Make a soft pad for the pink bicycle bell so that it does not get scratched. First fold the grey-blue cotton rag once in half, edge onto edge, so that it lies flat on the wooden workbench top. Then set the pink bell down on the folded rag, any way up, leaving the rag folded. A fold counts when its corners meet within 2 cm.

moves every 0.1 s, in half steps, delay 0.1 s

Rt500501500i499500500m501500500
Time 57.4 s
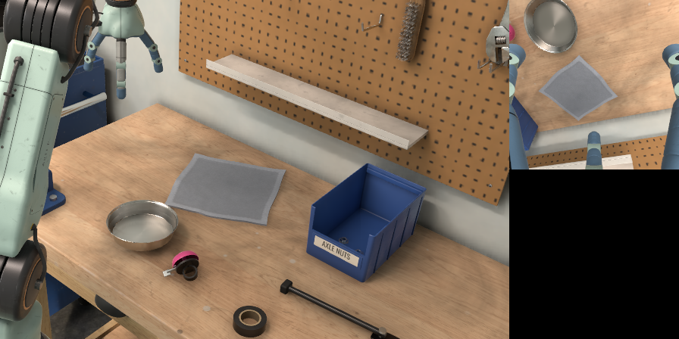C532 R447644564500600500488500599142t500418647i571541647m429541647e437585477

R502506501500496500500t500512500i490494500m510494500
R506512501500488500500
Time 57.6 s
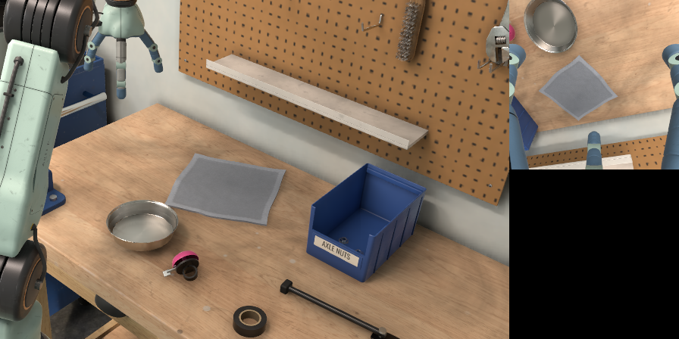C532 R447644564500600501488499599142t500419647i570540647m430540647e437585477

R511522501500478500500t500510499i491495499m509495499
R513528500500470500500t500507499i491495499m509495499
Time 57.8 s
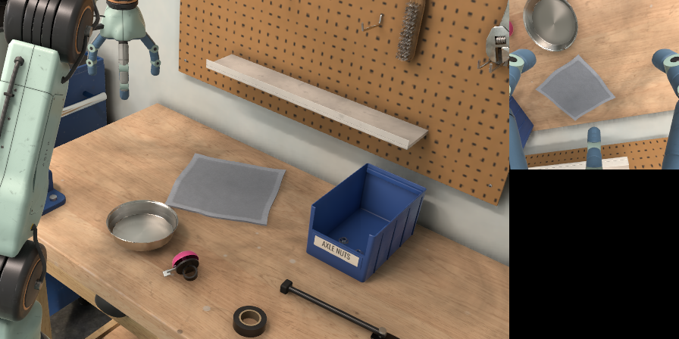C532 R448645564500600500482499598126t500429647i561535647m439535647e438585477

R515534501500466500500t500506500i490495500m510495500
R515534501500464500500t500505500i490494500m510494500
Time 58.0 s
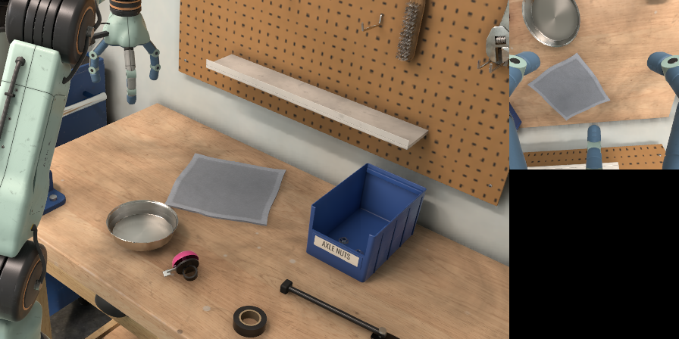C532 R450649564500600500470500595115t500433646i556533646m444533646e438585477

R515536501500464500500t500506500i489494500m511494500
R517536501500464500500t500507500i490494500m510494500
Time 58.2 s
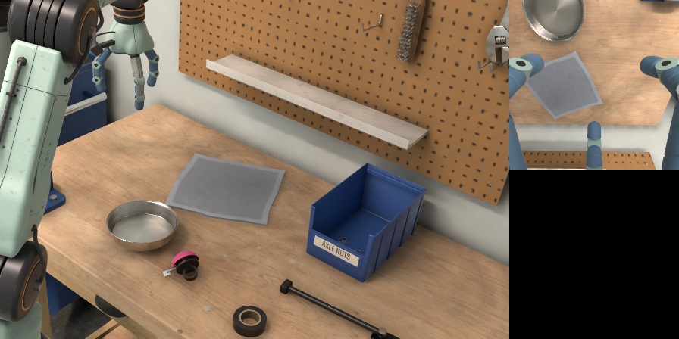C532 R452653564500600500457500590104t500437647i550529647m450529647e439586477

R517534501500464500500t500508500i490494500m510494500
R517534501500464500500t500508500i490494500m510494500
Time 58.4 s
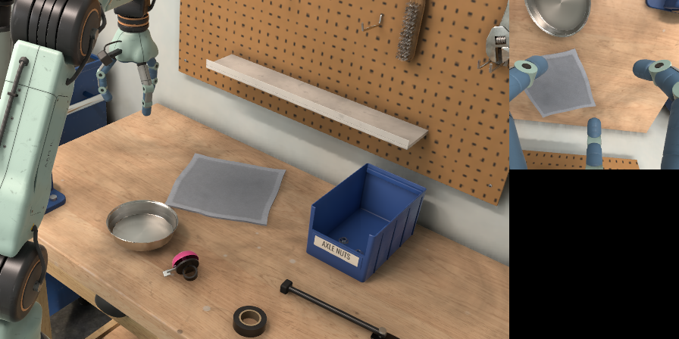C532 R453657564500600500445500584091t500441646i544526647m456526647e440586478

R515534501500466500500t500509500i490494500m510494500
R515536501500466500500t500509500i490494500m510494500
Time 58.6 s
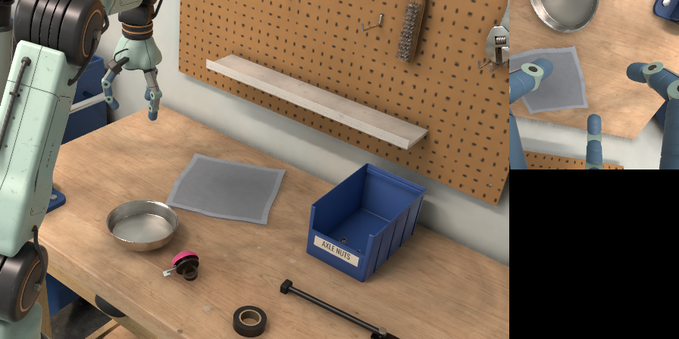C532 R455660564499600500434500576079t500446646i538522647m462522647e440587479

R517536501501464498500t500511500i490494500m510494500
R517536501501464498500t500512500i496497500m504497500
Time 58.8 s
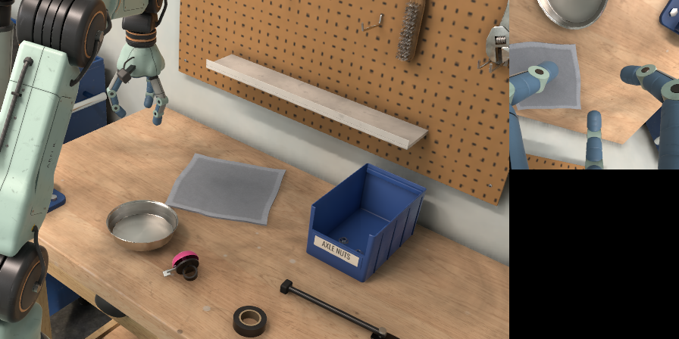C532 R457664564499600500425500566066t500452647i532519647m468519647e441587479

R517534501500464500500t500512500i496498500m504498500
R515534501500464500500i499500500m501500500
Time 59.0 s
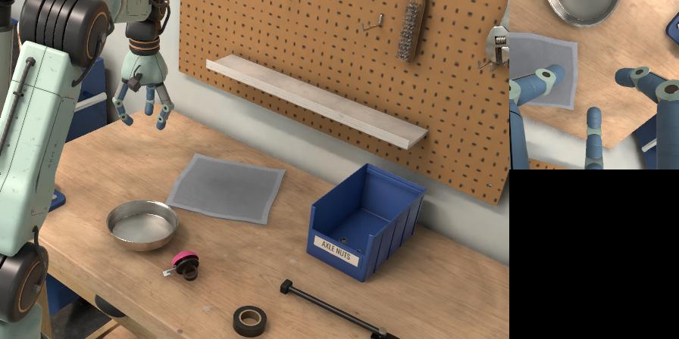C532 R459668564500600500417500555055t500460647i529517647m471517647e442588480

R515534501500464500500t500506498i488493496m512493496
R517536501500464500500t500505500i499499500m501499500
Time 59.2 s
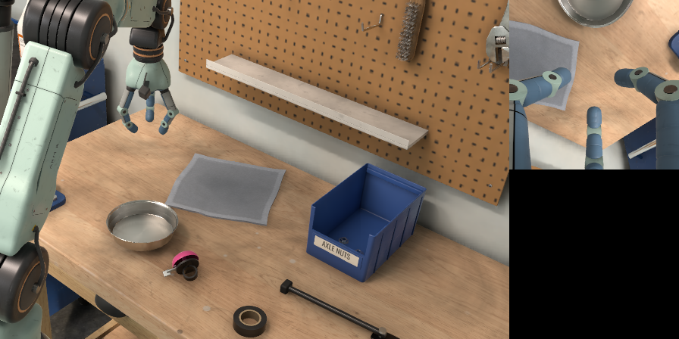C532 R461672564500600500410500543050t500465647i528516647m472516647e443588481

R517536501500464500500t500509497i489494496m511494496
R515536501500464500500t500518494i482489491m518489491
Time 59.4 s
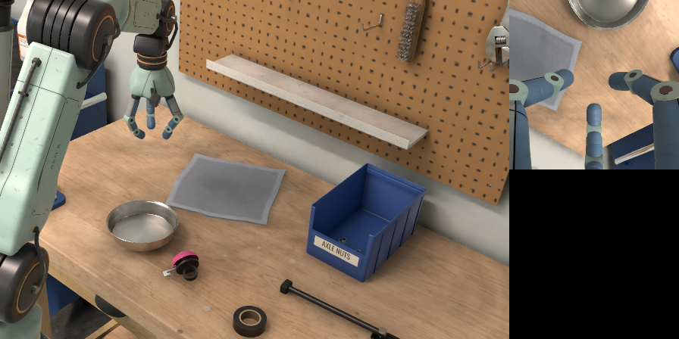C532 R463676565500600500405500531041t500468646i523513645m477513645e444589482

R515534501500464500500t500499501i504502501m496502501
R517534501500464500500
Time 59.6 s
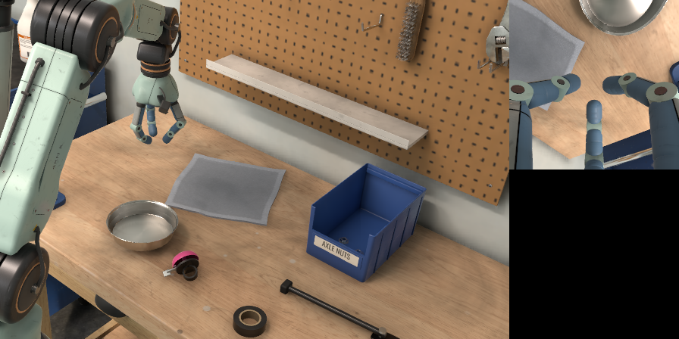C532 R465681565500600500401500514018t500479643i513507641m487507641e445591484

R517536501500464500500
R517536501501464498500
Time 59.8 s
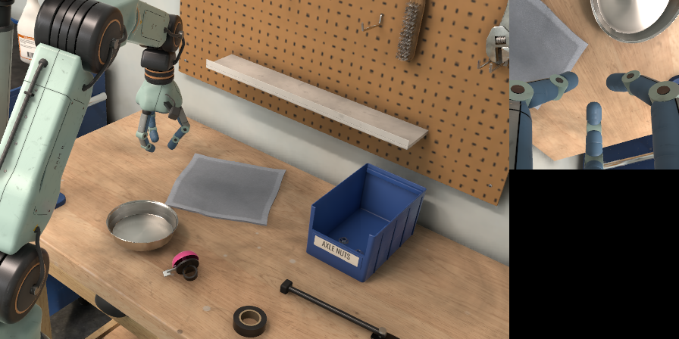C532 R466684565500600500400500503038t500471646i523513645m477513645e446591485

R515536501501464498500
R515536501500464500500
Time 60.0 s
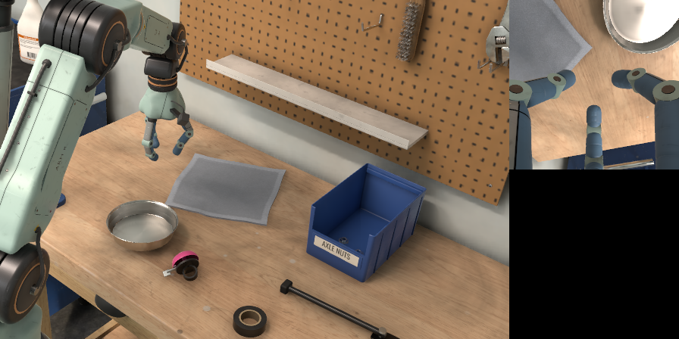C532 R468688565500600500401500490044t500469646i526515646m474515646e447592486

R515534501500464500500
R513536500500464500500
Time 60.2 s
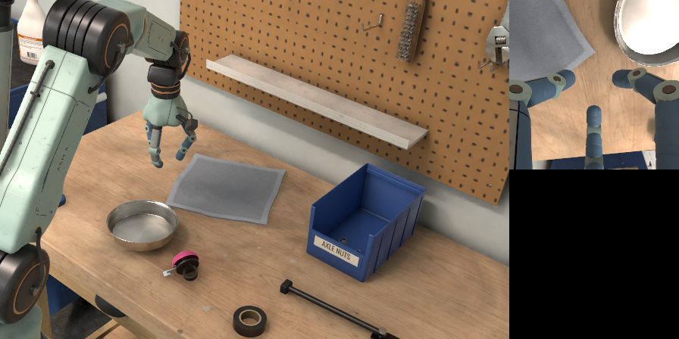C532 R470692565500600500403500476045t500469646i526515646m474515646e448594487

R513544501500464500500
R513554501500464500500
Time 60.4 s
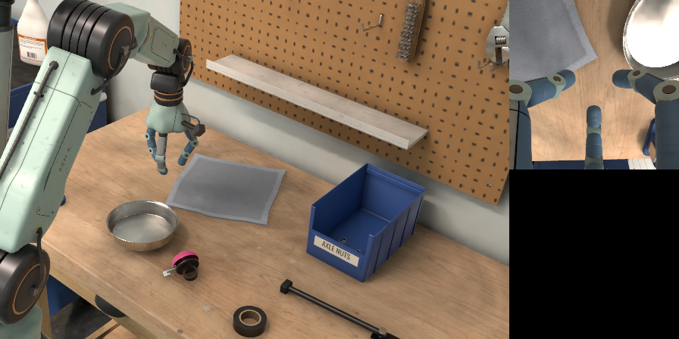C532 R471696565500600500407500463045t500469646i526515646m474515646e449595489

R513560501500466500500
R511560501502468501500
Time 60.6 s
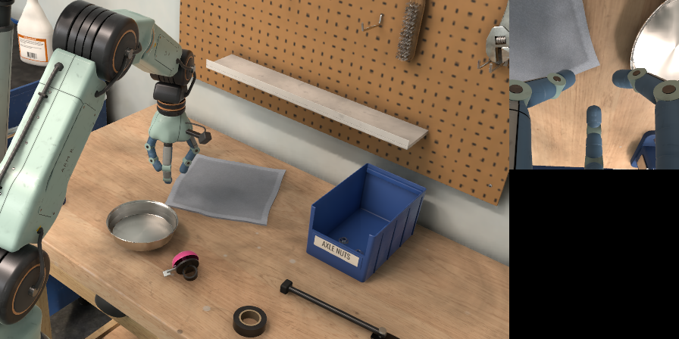C532 R472702565500600499413500451045t500469646i526515646m474515646e450597491

R507550499502474501500
R505536498500480500500
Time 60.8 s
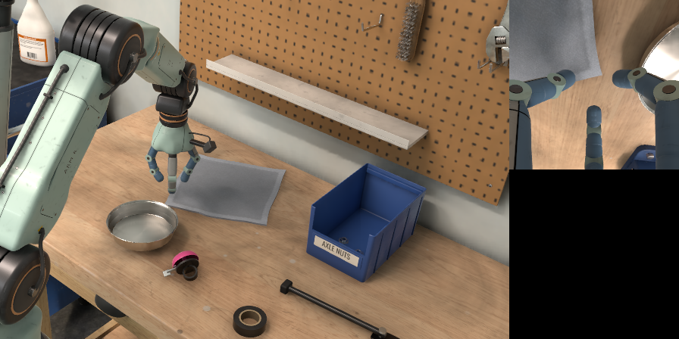C532 R473708565499600500419499441045t500469646i526515646m474515646e452600493

R503520499501488498500
R500508500
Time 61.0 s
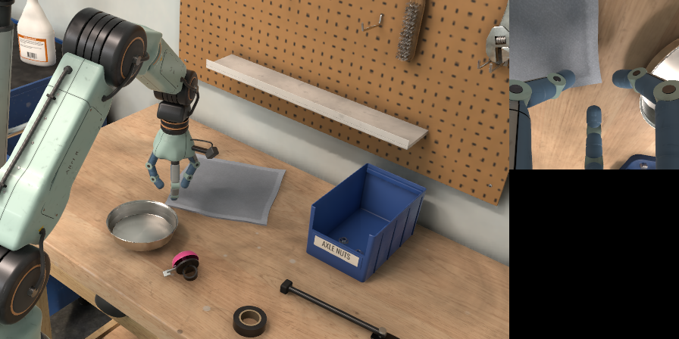C532 R474712565500600500423499436045t500469646i526515646m474515646e453601495

R499500502500500500500
hold
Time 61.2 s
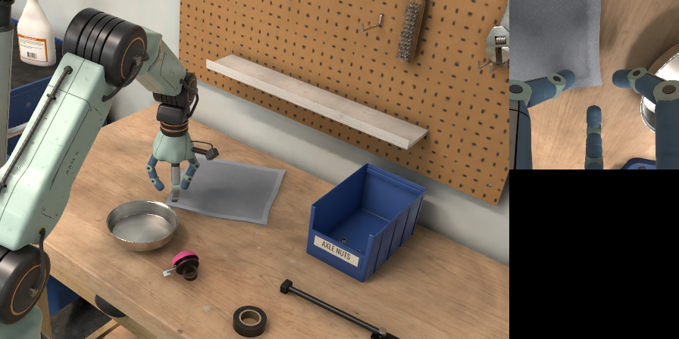C532 R474712565500600500424500435045t500469646i526515646m474515646e453601495

R500500500
R500504500
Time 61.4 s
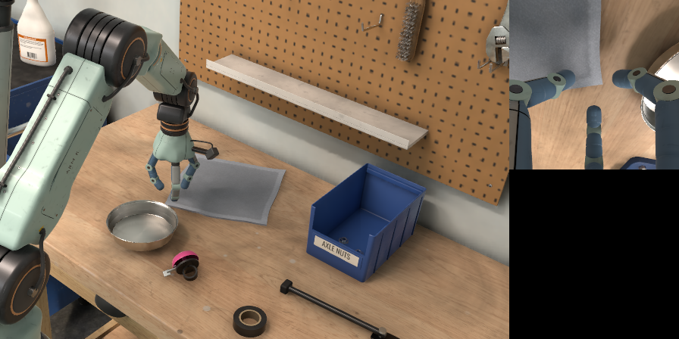C532 R474712565500600500424500435045t500469646i526515646m474515646e453602495

R500508500500498500500
R500510500
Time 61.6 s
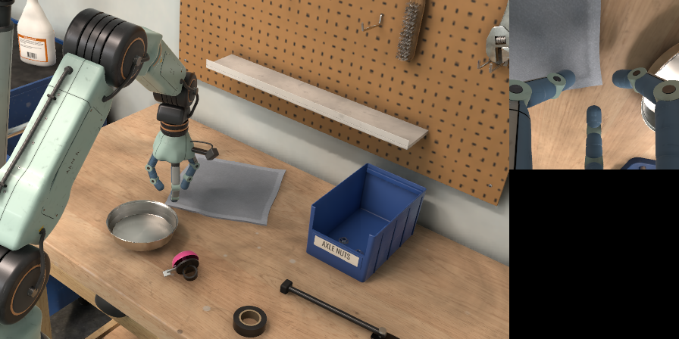C532 R474713565500600500424500435045t500469646i526515646m474515646e453602495

R500510500500496500500
R500510500
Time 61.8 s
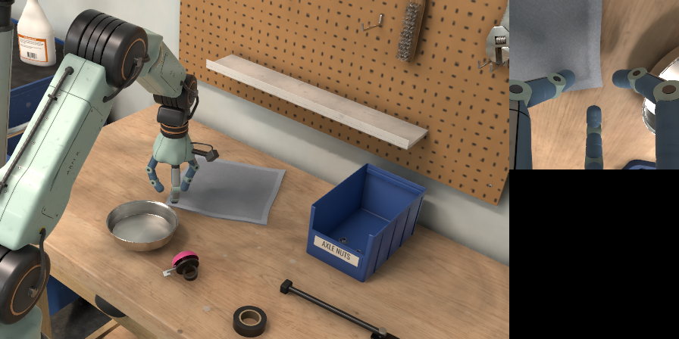C532 R474714565500600500425500434045t500469646i526515646m474515646e453602496

R497510501500496500500
R499508502
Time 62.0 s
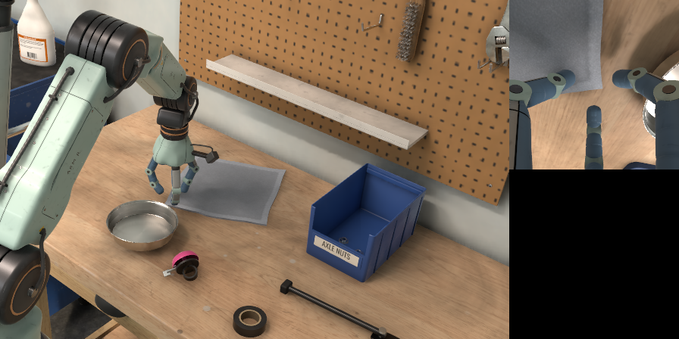C532 R474715565500600500426500433045t500469646i526515646m474515646e453603496

R499508502500498500500
R497510501500498500500
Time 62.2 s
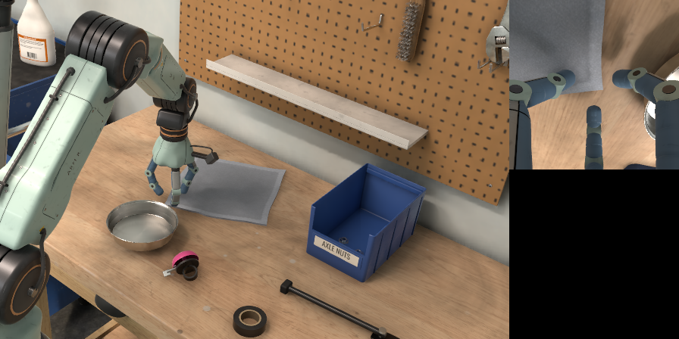C532 R474716565500600500426500432045t500469646i526515646m474515646e453603497

R496510500
R495510502
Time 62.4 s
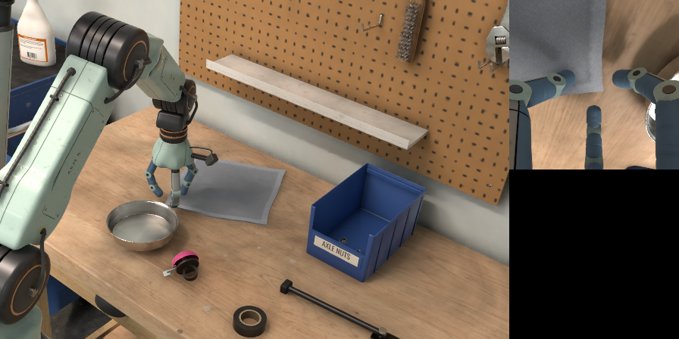C532 R473717565500600500427500432045t500469646i526515646m474515646e453603497

R495510502
R493510501
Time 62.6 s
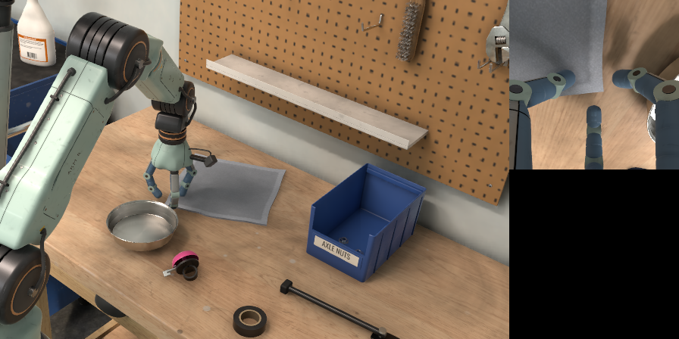C532 R473718566500600500427500432045t500469646i526515646m474515646e453604498

R493508501
R495508502
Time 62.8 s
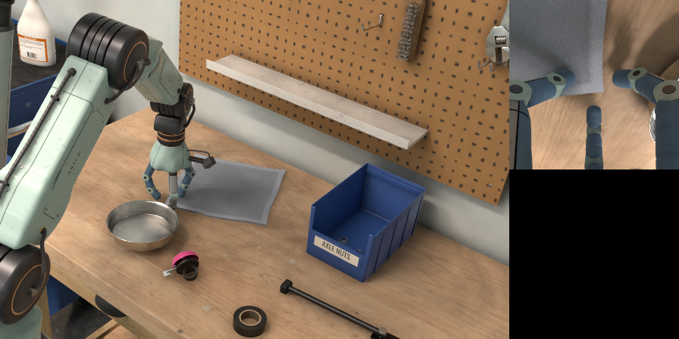C532 R472719566500600500427500432045t500469646i526515646m474515646e453604498

R495510502
R493510501
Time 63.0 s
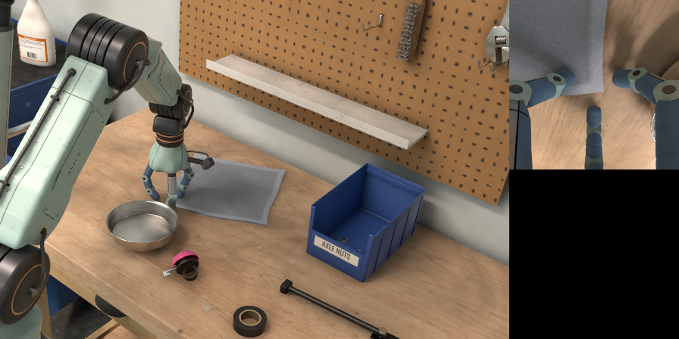C532 R471720566500600500427500432045t500469646i526515646m474515646e453605499

R500500500
hold
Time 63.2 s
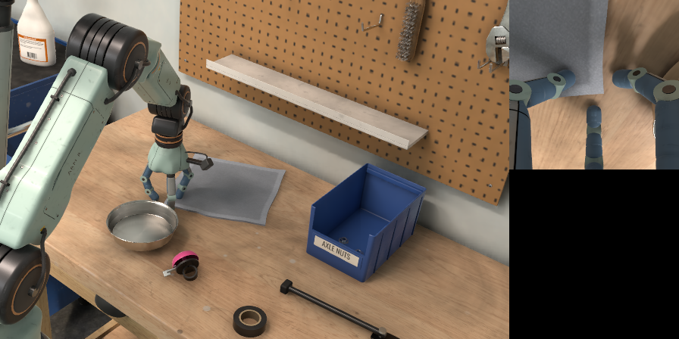C532 R471720566500600500427500432045t500469646i526515646m474515646e453605499

hold
hold
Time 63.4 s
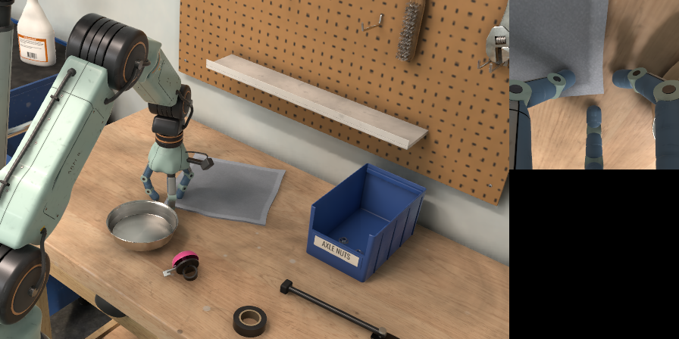C532 R471720566500600500427500432045t500469646i526515646m474515646e453605499

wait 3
R501502498t500499501
R501504498
R500506500
R500506500500500500500
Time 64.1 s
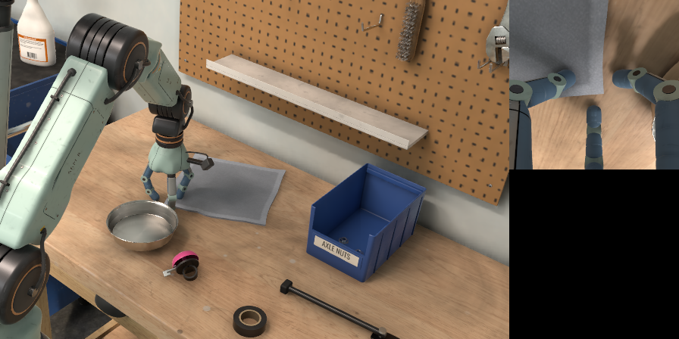C532 R471720566500600500427500432045t500469647i526515646m474515646e453605499

hold
R498508499t500503500i498499500m502499500
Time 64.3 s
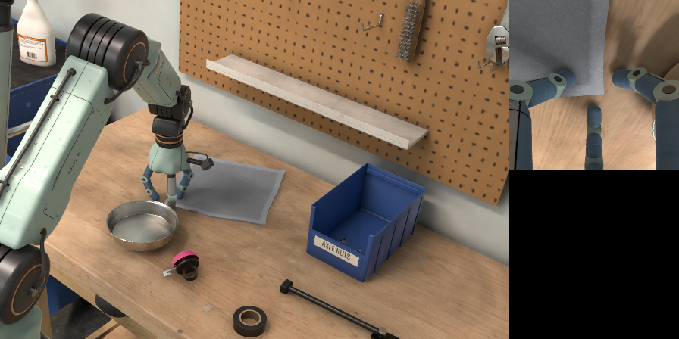C532 R471720566500600501427501432045t500470647i526515646m474515646e453605499

Rt500504500i497498500m503498500
hold
Rt500503499
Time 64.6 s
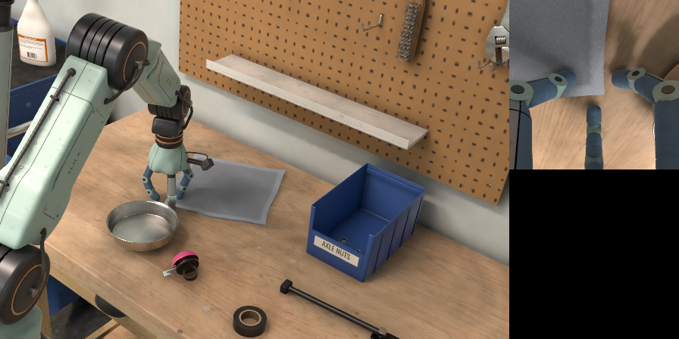C532 R471720566501600501427501432042t500471647i525514646m475514646e453605499

R499506497t500499500
Rt500504499i496498499m504498499
Rt500508497i490495496m510495496
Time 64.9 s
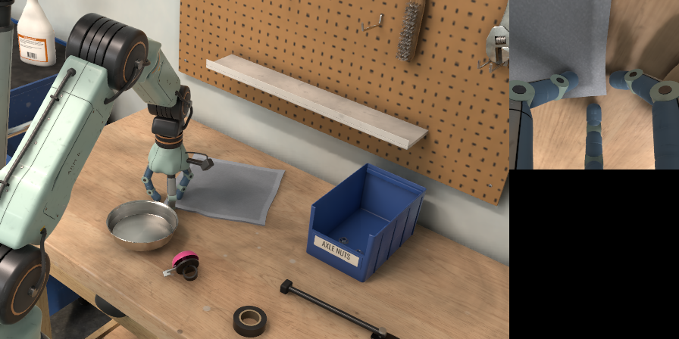C532 R471720566501600501427501432038t500473646i524513646m476513646e453605499

R498508499t500513495i485492493m515492493
Rt500498501i501501501m499501501
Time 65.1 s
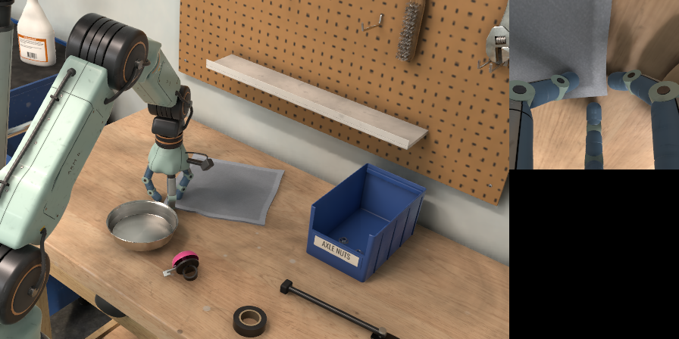C532 R471721566501600501427501432031t500475645i520511645m480511645e453605499

R500504500t500499501i500500501m500500501
R501504498t500502501i496498500m504498500
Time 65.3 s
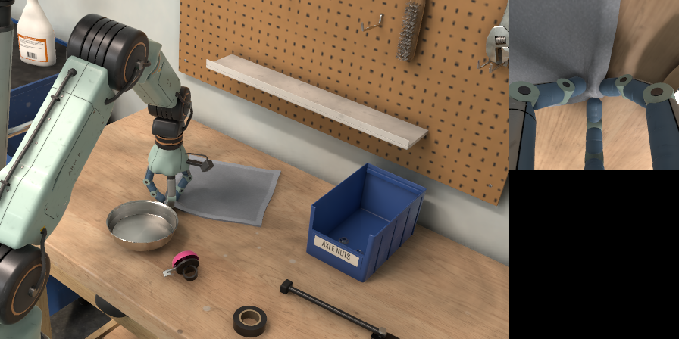C532 R471721566500600500427500432017t500482643i513508642m487508642e453605499

R500506500t500506499i489494495m511493495
R500508500t500507498i489494495m511494495
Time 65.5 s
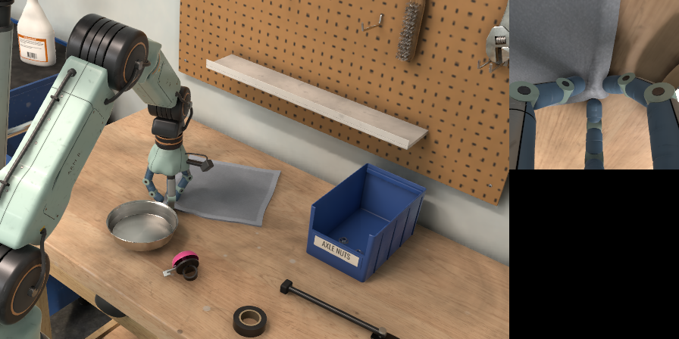C532 R471721566500600500427501432020t500481643i515509644m485509644e453605499

Rt500506499m507496497
Rt500502500i497498499m503498499
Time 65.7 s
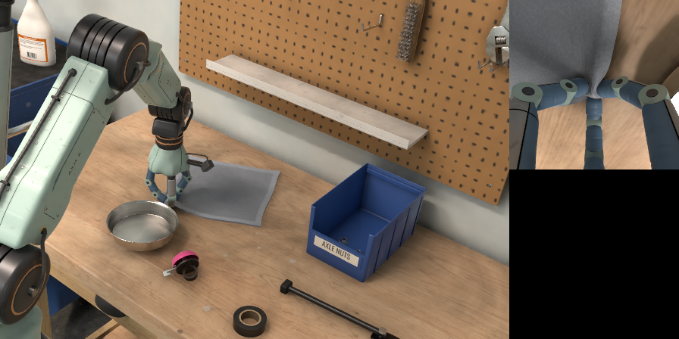C532 R471721566500600500427501432008t500485642i509505641m491505641e453605499

Rt500500502i499500501m501500501
Rt500498502i501501502m499501502
R499508497t500497502i502502502m498502502
Rt500498502i501501501m499501501
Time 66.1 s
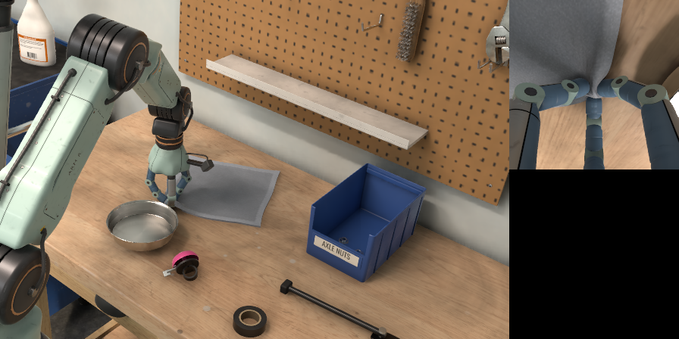C532 R471721566500600501427501432010t500486643i510506643m490506643e453605499

Rt500502500i496497498m504498498
Rt500506498i490494494m510494494
Rt500507498i490494495m510494494
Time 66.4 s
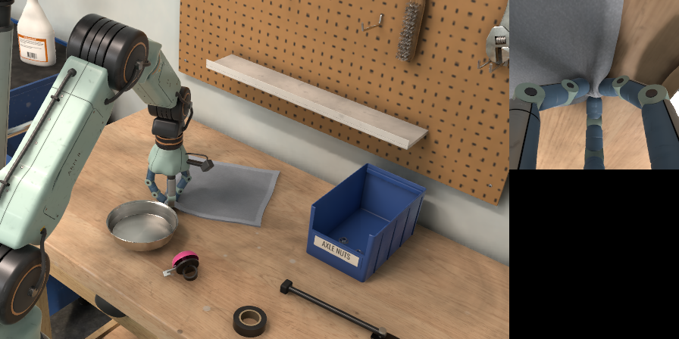C532 R471721566500600501427501432010t500486643i511506643m489506644e453605499

R498508499i491495495
hold
Ri491495495m509495495
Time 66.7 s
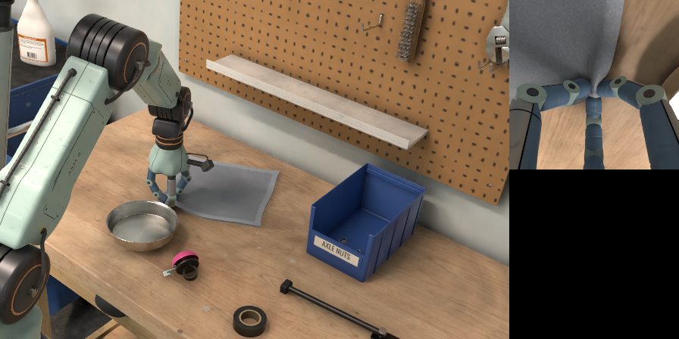C532 R472721566500600501427501432006t500487643i509505643m491505643e453605499

hold
Rt500506497
Ri490495495
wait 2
R507484503
R518468508499502502500
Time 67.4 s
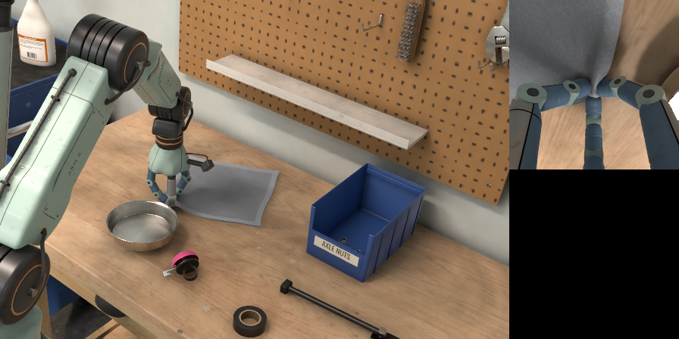C532 R471721566500600501427501432006t500487643i509505643m491504643e453605499

R541466521499512502500
R563470534497522501500
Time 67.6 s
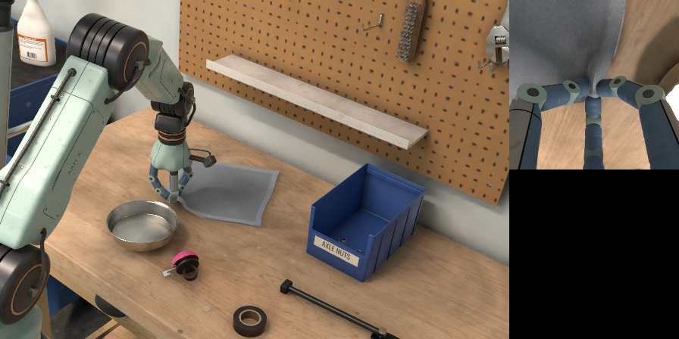C532 R473718567500600500427500432006t500487643i509504643m491504643e454605498

R577480543497522501500
R583490545500520500500
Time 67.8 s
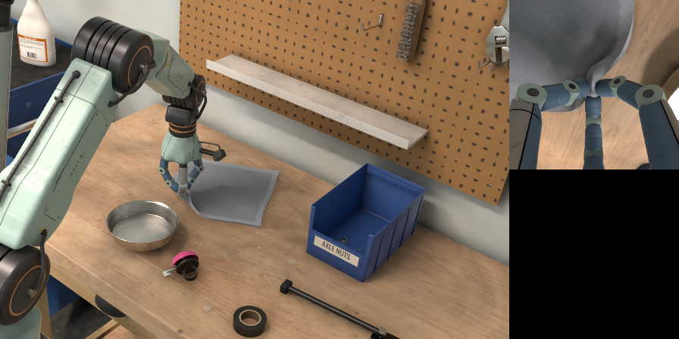C532 R480714570499600500421499438006t500487643i509504643m491504643e456607500

R583496545501518498500t500507497
R583500545501518498500
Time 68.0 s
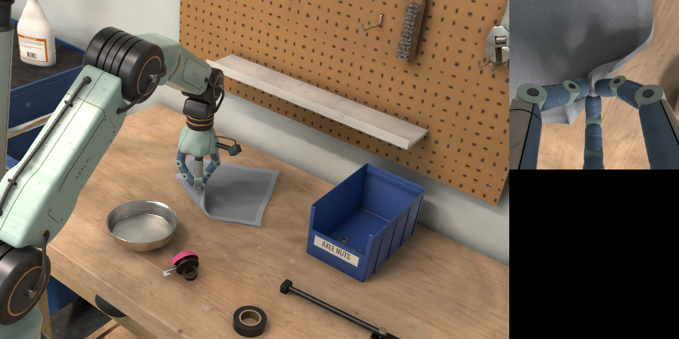C532 R489713575499600499417499444006t500487643i509504643m491504643e460613503

R580502542506518496500
R578502537514520493500t500507497m509496495
